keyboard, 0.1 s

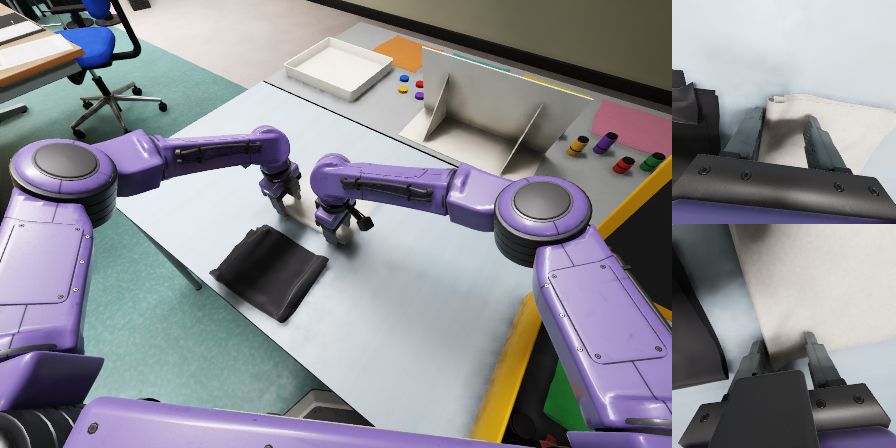R 5 617 421, 6 99 9, 55 -10 83, 52. L -126 617 510, 6 99 9, 55 -11 83, 52. Base. Head 6 54. Camera 641, 0 81 58, 100 0 0

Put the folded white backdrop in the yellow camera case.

R> f1
